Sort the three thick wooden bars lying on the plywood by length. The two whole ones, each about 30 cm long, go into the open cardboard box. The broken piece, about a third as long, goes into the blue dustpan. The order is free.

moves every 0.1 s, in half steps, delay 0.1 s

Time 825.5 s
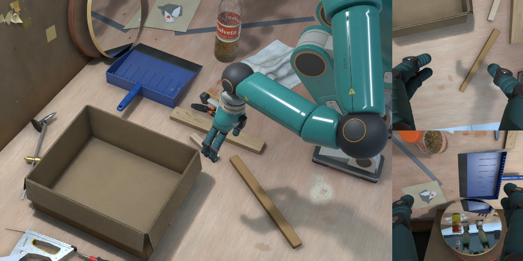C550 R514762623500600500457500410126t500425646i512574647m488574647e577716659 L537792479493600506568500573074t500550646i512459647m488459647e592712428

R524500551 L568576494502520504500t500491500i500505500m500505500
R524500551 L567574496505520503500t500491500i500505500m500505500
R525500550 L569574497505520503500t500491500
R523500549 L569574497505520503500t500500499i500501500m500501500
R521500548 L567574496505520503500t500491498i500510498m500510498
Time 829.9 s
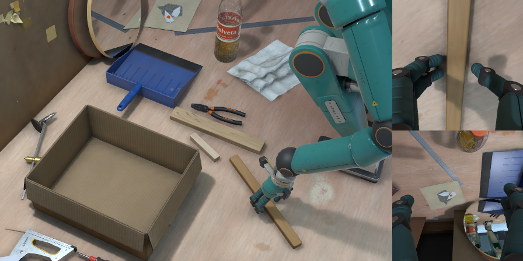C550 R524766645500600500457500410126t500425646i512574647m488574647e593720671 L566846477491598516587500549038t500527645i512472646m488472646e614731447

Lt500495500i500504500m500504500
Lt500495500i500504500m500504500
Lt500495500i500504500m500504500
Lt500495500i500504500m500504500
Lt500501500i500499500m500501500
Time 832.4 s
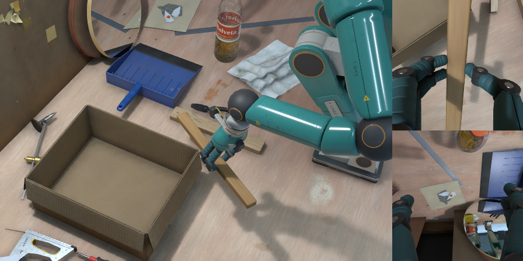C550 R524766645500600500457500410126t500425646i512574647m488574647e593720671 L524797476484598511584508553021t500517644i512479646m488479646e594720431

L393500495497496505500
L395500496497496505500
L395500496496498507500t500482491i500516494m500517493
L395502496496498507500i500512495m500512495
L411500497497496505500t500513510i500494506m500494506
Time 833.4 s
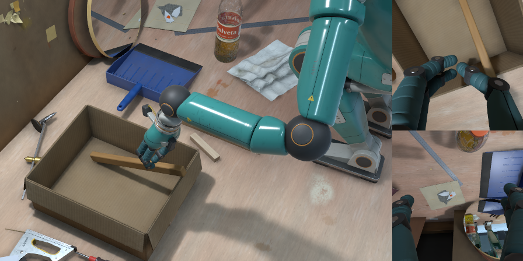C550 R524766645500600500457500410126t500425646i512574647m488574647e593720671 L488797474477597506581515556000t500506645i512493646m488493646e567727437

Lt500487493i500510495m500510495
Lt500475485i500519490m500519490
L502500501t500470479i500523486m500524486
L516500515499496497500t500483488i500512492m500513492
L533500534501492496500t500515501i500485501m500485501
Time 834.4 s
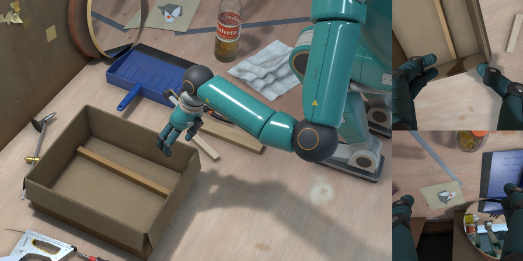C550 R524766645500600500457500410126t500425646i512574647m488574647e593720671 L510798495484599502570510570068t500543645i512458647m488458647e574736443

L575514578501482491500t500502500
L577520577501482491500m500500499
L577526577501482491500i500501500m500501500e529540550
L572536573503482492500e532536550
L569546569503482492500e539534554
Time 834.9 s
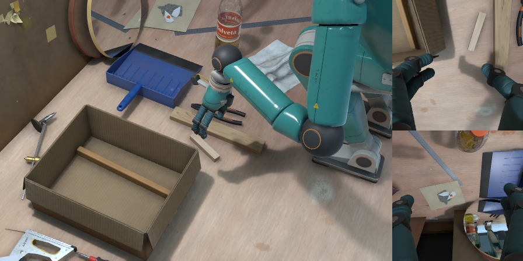C550 R524766645500600500457500410126t500425646i512574647m488574647e593720671 L529805513491600501559505581069t500544645i512457647m488458647e582747456

L567558565503484492500e539530554
L562566562502486494500e537524553
L558572557502488494500m500499500e536520550
L554574552502488494500e533518548
L544570543502490497500e524514540
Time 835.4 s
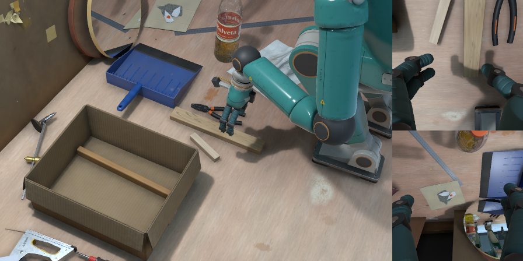C550 R524766645500600500457500410126t500425646i512574647m488574647e593720671 L547825531498600502546500589069t500544645i512457647m488458647e592754471

L533560534502492497500e516510534
L520538518e508504520
L508514505e504500505
hold
hold
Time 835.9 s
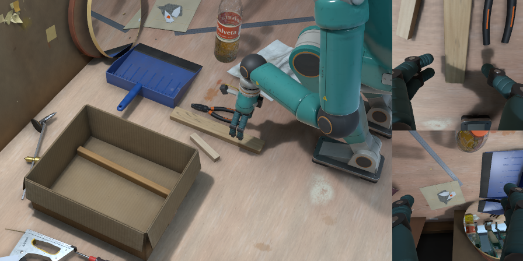C550 R524766645500600500457500410126t500425646i512574647m488574647e593720671 L551832534499600502544498590069t500544645i512457647m488457647e594755475

L498520499500498500500t500497500i500502500m500502500
L497540498t500493500i500505500m500505500
L498550499t500498500i500502500m500502500
L501550498t500490499i500508499m500508499
L500542500t500502500i500499500m500499500
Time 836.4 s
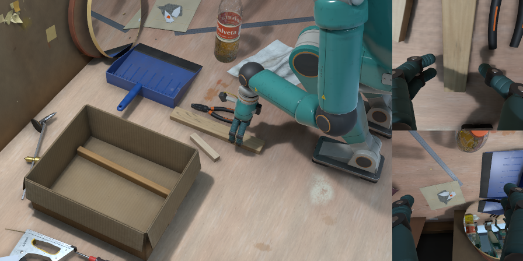C550 R524766645500600500457500410126t500425646i512574647m488574647e593720671 L550842534499600502543499590060t500539645i512461647m488461647e593756478

L500532500t500503500
L500518500
hold
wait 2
Lt500495500i500505500m500505500
hold
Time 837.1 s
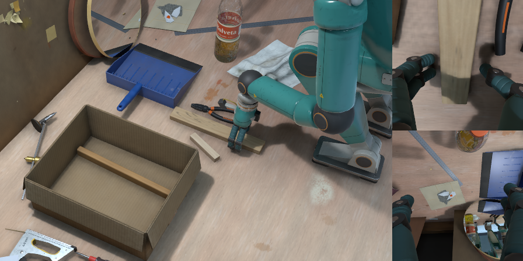C550 R524766645500600500457500410126t500425646i512574647m488574647e593720671 L550846534499600502543499590064t500541645i512460647m488460647e593757480

Lt500495500i500505500m500505500
Lt500495500i500505500m500505500
Lt500495500i500505500m500505500
Lt500495500i500505500m500505500
Lt500495500i500506500m500505500
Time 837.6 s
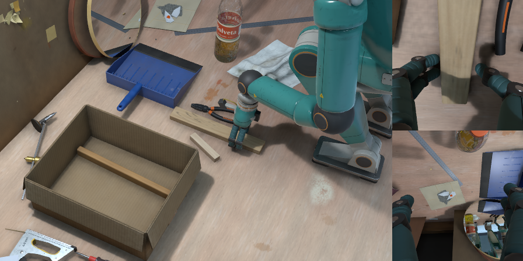C550 R524766645500600500457500410126t500425646i512574647m488574647e593720671 L550846534499600502543499590047t500533645i512468647m488468647e593757480

Lt500495500i500506500m500505500
Lt500495500i500506500m500505500
Lt500499500i500502500m500501500
Lt500486496i500511497m500510497
Lt500473490i500521493m500520494
Lt500465484i500528489m500527490
hold
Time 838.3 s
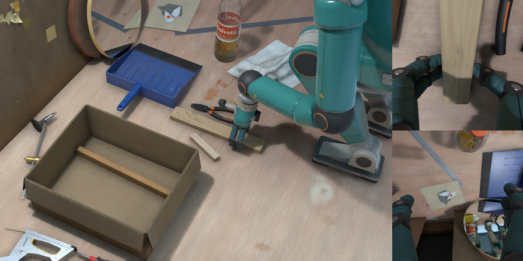C550 R524766645500600500457500410126t500425646i512574647m488574647e593720671 L550846534499600502543499590038t500528645i512472647m488472646e593757480

L500490500t500466484i500528489m500528490e496498492
L498472499t500466485
L497454498
L493438496
L491430492
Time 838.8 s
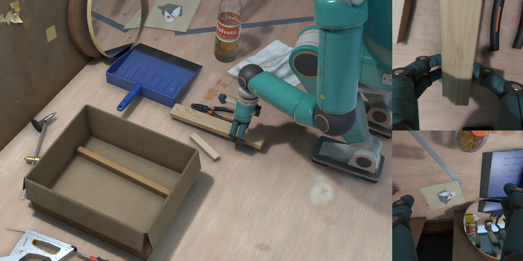C550 R524766645500600500457500410126t500425646i512574647m488574647e593720671 L549835533499600502543498590038t500528645i512472647m488472646e594756476

L489430491e500494478
L491448492
L495476497
hold
hold
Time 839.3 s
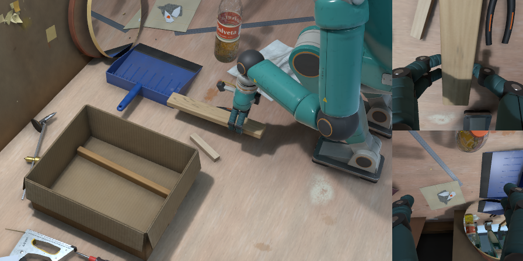C550 R524766645500600500457500410126t500425646i512574647m488574647e593720671 L548826532499600502543499590038t500528645i512472647m488472646e594755473

hold
hold
L477472480
L454446460
L443432448
L440430446e464486460
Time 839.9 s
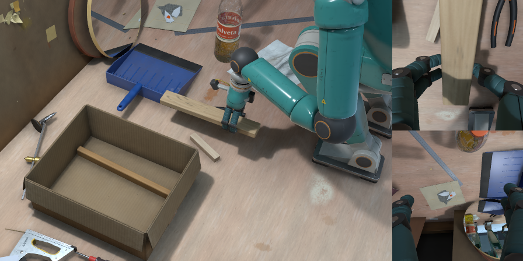C550 R524766645500600500457500410126t500425646i512574647m488574647e593720671 L540816525499600502543498590038t500528645i512472647m488472646e590753468

L436434444500498500500e459484461
L433440442e458484465
L429454437e458482463
L425466432e456482469
L422482430e458480470
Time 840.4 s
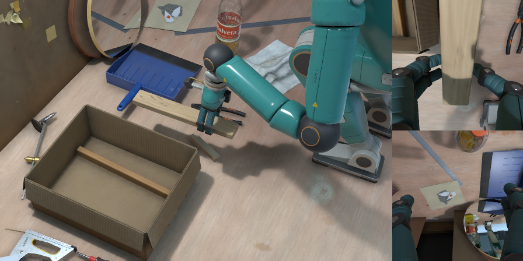C550 R524766645500600500457500410126t500425646i512574647m488574647e593720671 L519802507499600502543498590038t500528645i512472647m488472646e578749459

L420492429
L421498427
L421500427
L420500429
L420500429
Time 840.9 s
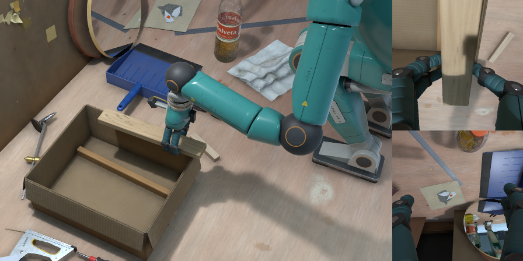C550 R524766645500600500457500410126t500425646i512574647m488574647e593720671 L497801487499600502543498590038t500528645i512472647m488472646e565743453

L423504428
L427508433
L440520446
L457530460
L478522479
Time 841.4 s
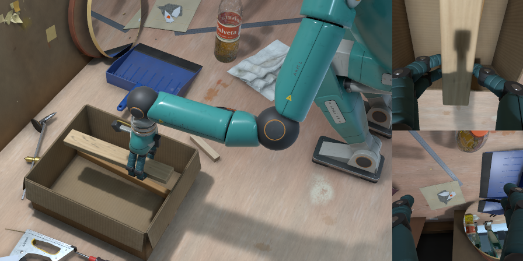C550 R524766645500600500457500410126t500425646i512574647m488574647e593720671 L481805473499600502543498590038t500528645i512472647m488472646e554740453

L493508493
hold
hold
hold
hold
L496520495
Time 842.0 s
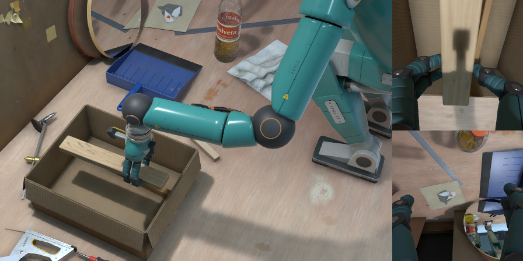C550 R524766645500600500457500410126t500425646i512574647m488574647e593720671 L480807472498600502543499590038t500528645i512472647m488472646e553740454

L491544492
L493564493
L494578494
L498592499
L500594500
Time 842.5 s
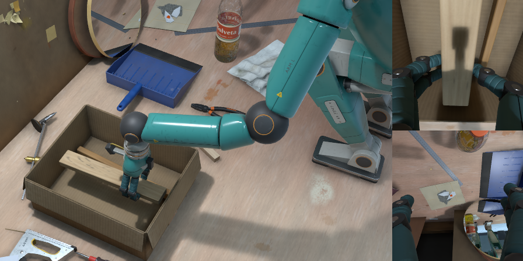C550 R524766645500600500457500410126t500425646i512574647m488574647e593720671 L478825470499600502542499591038t500528645i512472647m488472646e549743461

L502586501
L500572500
L502558501
L500540500
L500520500
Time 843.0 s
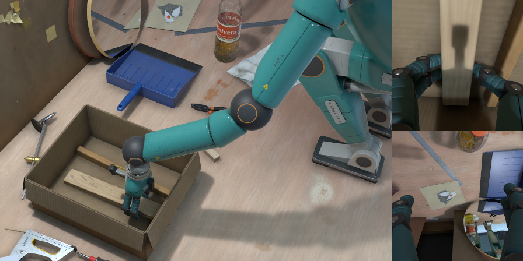C550 R524766645500600500457500410126t500425646i512574647m488574647e593720671 L478844470498600502542499591038t500528645i512472647m488472646e542745472

hold
hold
L500502500501500498500t500474490i500522493m500521494
Lt500491498i500508499m500507499
Lt500501500i500499500m500499500
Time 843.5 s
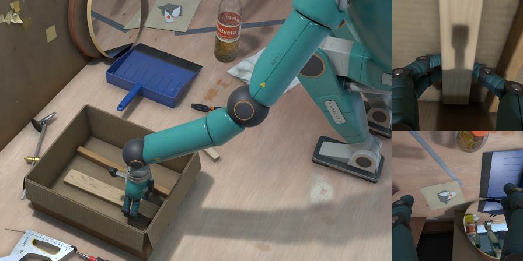C550 R524766645500600500457500410126t500425646i512574647m488574647e593720671 L478845470499600502542499591039t500528645i512472647m488472646e541745473

Lt500502500i500498500m500498500
Lt500502500i500497500m500497500
Lt500503500i500496500m500496500
Lt500509500i500492500m500492500
Lt500508500
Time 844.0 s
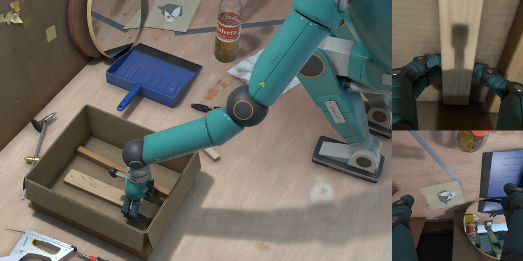C550 R524766645500600500457500410126t500425646i512574647m488574647e593720671 L478845470499600502542498591054t500536645i512465647m488465647e541745473

hold
hold
L500496500
L503476502
L506450506499502502500
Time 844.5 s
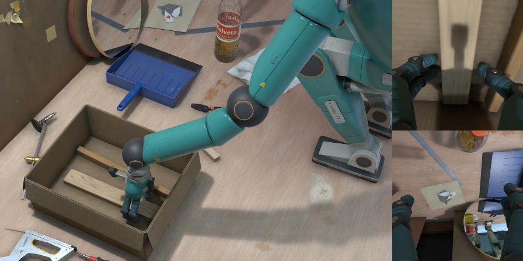C550 R524766645500600500457500410126t500425646i512574647m488574647e593720671 L479843470499600502542498591060t500539645i512462647m488462647e543746471

L513428513501504503500
L522416521502506504500
L529408529502506504500
L535406535502508504500e547486450
L539410540502510504500
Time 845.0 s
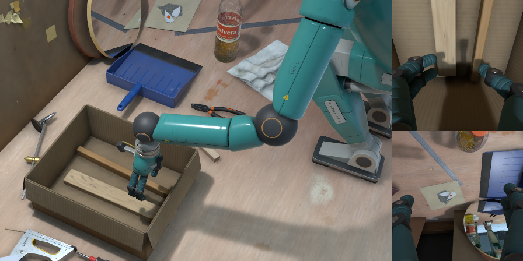C550 R524766645500600500457500410126t500425646i512574647m488574647e593720671 L485819477495600503548500588060t500539645i512462647m488462647e558744457

L545416544502510504500
L551426553504512505500
L560440561504516505500
L568456568504518505500
L570470572506518506500
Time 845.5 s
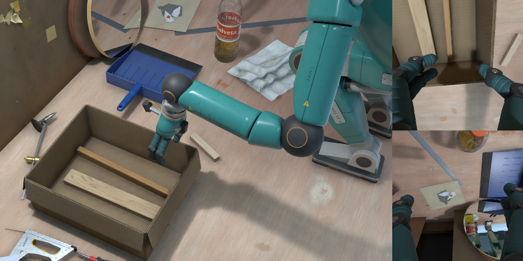C550 R524766645500600500457500410126t500425646i512574647m488574647e593720671 L503800494490599507560501580060t500539645i512462647m488462647e571742451

L573486574506518506500
L575498575504518508500
L573516574504518508500
L571534570506518506500
L560558558507514504500e538510518
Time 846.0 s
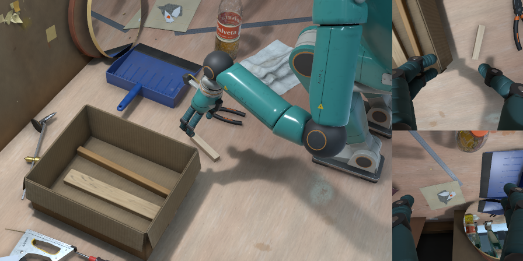C550 R524766645500600500457500410126t500425646i512574647m488574647e593720671 L523804514485598514573502569060t500539645i512462647m488462647e584746454

L549578546505512503500
L531592530502508504500
L518596517501504503500
L509586508
L503568502
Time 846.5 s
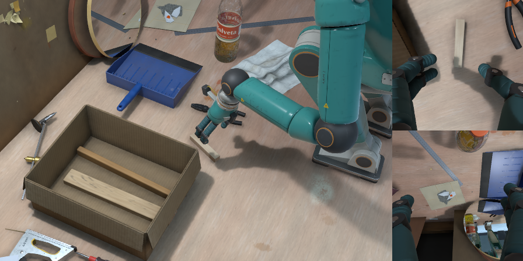C550 R524766645500600500457500410126t500425646i512574647m488574647e593720671 L529828520484597515576502566060t500539645i512462647m488462647e589750461

L500538500
L500512500
hold
hold
L501514498t500495501i500505500m500505500
L501528498
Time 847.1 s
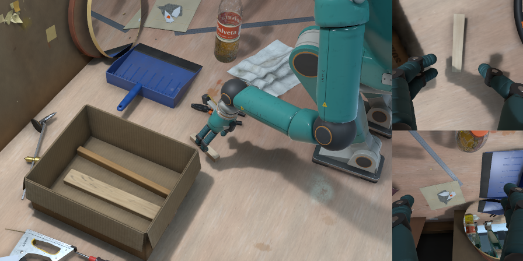C550 R524766645500600500457500410126t500425646i512574647m488574647e593720671 L529832520483597516576502566060t500539645i512462647m488462647e589751463

L500534500t500495500i500505500m500505500
L500534500t500495500i500505500m500505500
L500534500t500499500i500501500m500501500e487504506
L500532500t500490498i500507499m500507499e487504506
L498532499t500497500i500503500m500503500e492506509
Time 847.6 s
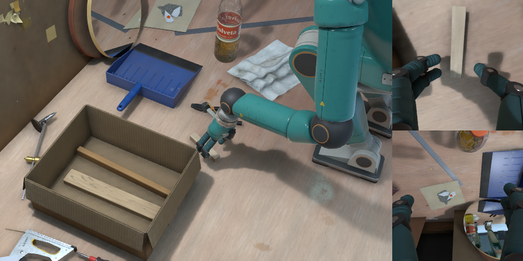C550 R524766645500600500457500410126t500425646i512574647m488574647e593720671 L529841519483597515575502566047t500533646i512468647m488468647e587752465

L500528500t500490498i500509499m500508499e495506511
L500516500t500502501i500499500m500500501e497504508
Li500499500m500499500e501502503
L500500500
hold
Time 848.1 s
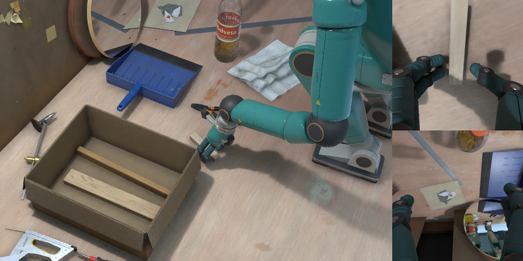C550 R524766645500600500457500410126t500425646i512574647m488574647e593720671 L529846519483597516575502566040t500529646i512472646m488472646e587753467

Lt500495500i500504500m500504500
hold
Lt500495500i500505500m500504500
Lt500495500i500504500m500504500
Lt500495500i500504500m500504500
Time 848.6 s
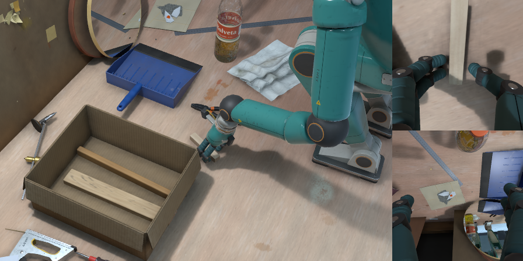C550 R524766645500600500457500410126t500425646i512574647m488574647e593720671 L529846519483597516575502566029t500523646i512477646m488476646e587753467

Lt500495500i500504500m500504500
Lt500495500i500504500m500504500
Lt500495500i500504500m500504500
Lt500495500i500504500m500504500
Lt500499500i500499500m500504500
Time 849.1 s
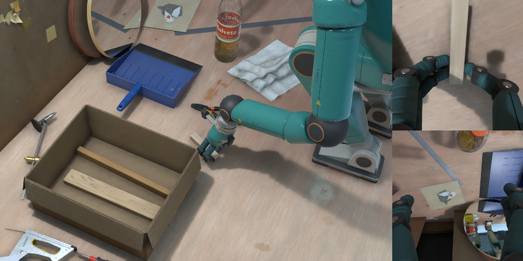C550 R524766645500600500457500410126t500425646i512574647m488574647e593720671 L529846519483597516575502566018t500517646i512481647m488482647e587753467

Lt500492497i500505498m500505498
Lt500485493i500512496m500511496
L499498502t500478489i500517493m500515493
L497480505t500480490i500516494m500515494
L493458514t500480490i500516494m500516494
L485444531
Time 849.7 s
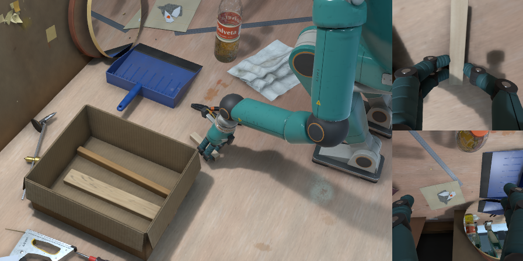C550 R524766645500600500457500410126t500425646i512574647m488574647e593720671 L528843520483597516575502566015t500515645i512482646m488483646e587753466

L474438550t500480491
L467438565
L463446574
L461456582502500501500
L459466585e449518560
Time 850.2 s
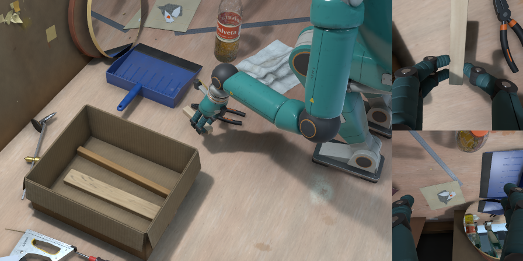C550 R524766645500600500457500410126t500425646i512574647m488574647e593720671 L520827536483597516575502566015t500515645i512482646m488483646e580757476

L457478587499502502500e444514566
L455484587e445512574
L456490589e450508577
L456494589502500501500e450502580
L457500591e452496581
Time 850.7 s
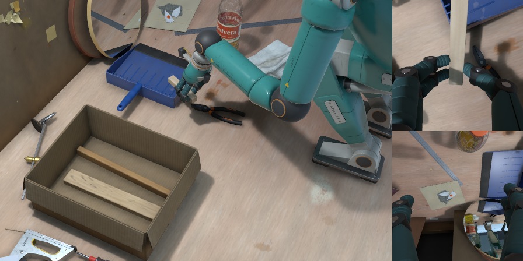C550 R524766645500600500457500410126t500425646i512574647m488574647e593720671 L508822563482597516576503565015t500515645i512482646m488483646e565760497

L458508590e451490582
L460520584499500502500e452484581
L462532576501500503500
L472540558
L482540538
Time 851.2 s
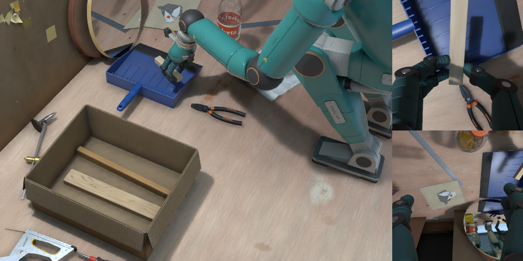C550 R524766645500600500457500410126t500425646i512574647m488574647e593720671 L498828583481597516576504565015t500515645i512482646m488483646e553755518

L491526521
hold
hold
hold
L499516502
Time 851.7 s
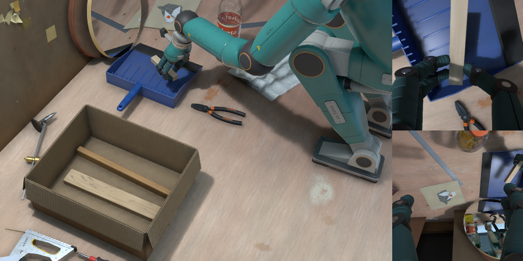C550 R524766645500600500457500410126t500425646i512574647m488574647e593720671 L496832587481597516576504565015t500515645i512482646m488483646e551754522

L498532506
L497540508
L498542506
L499536502
L499526502
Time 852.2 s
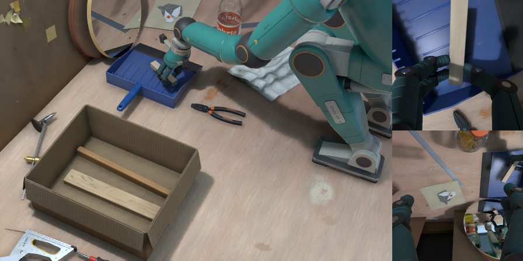C550 R524766645500600500457500410126t500425646i512574647m488574647e593720671 L496842588481597516576503565015t500515645i512482646m488483646e548751528

L500514500
L500504500
hold
hold
Lt500490496i500509497m500508497
L500498500t500499500i500501500m500501500
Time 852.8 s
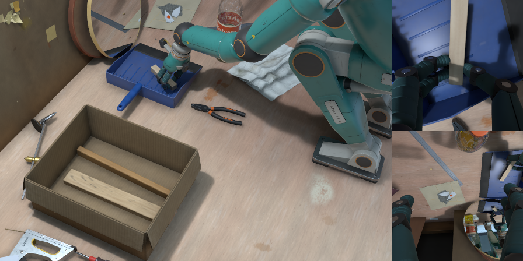C550 R524766645500600500457500410126t500425646i512574647m488574647e593720671 L495844588481597516575503566016t500515645i512482646m488482646e548750530

Lt500501500i500498500m500499500
L500498500t500502500i500497500m500497500
L500498500t500503500i500496500m500496500
L500494500t500510500i500493500m500492500
L504474498t500518500i500485500m500484500
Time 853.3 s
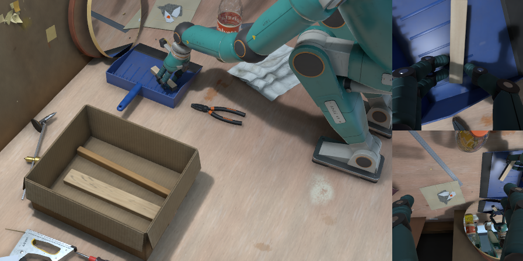C550 R524766645500600500457500410126t500425646i512574647m488574647e593720671 L496843588481597516575503566030t500523646i512476646m488476646e548750529

L508452491t500519500i500484500m500484500
L517432482
L528418473e534526436
L535410465
L537410462
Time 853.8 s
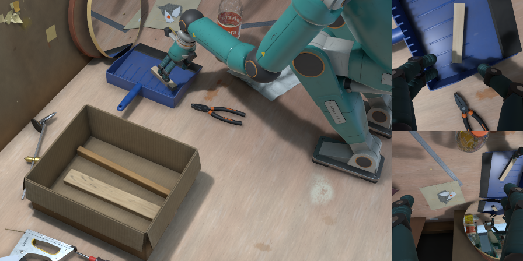C550 R524766645500600500457500410126t500425646i512574647m488574647e593720671 L501824583481597517576504565060t500539646i512462646m488462646e557757514

L538412460
L537416462
L532426466
L525442473e509504475
L514468485
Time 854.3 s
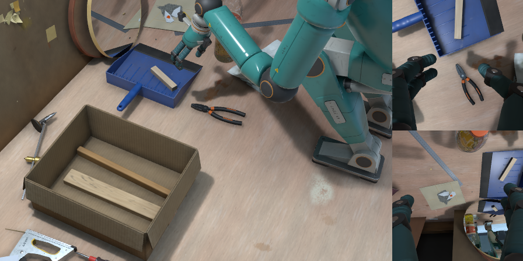C550 R524766645500600500457500410126t500425646i512574647m488574647e593720671 L511802572481597517576504565060t500539646i512462646m488462646e564760504

hold
hold
L500500500
hold
hold
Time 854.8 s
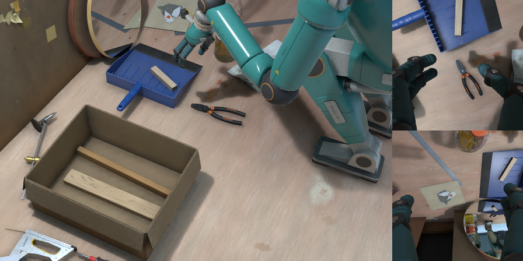C550 R524766645500600500457500410126t500425646i512574647m488574647e593720671 L511802572481597516576504565060t500539646i512462646m488462646e564760503

hold
hold
hold
hold
hold
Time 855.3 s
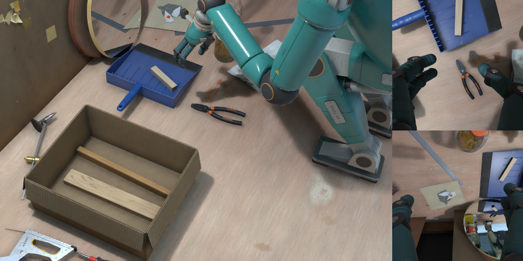C550 R524766645500600500457500410126t500425646i512574647m488574647e593720671 L511802572481597516576504565060t500539646i512462646m488462646e564760503

done
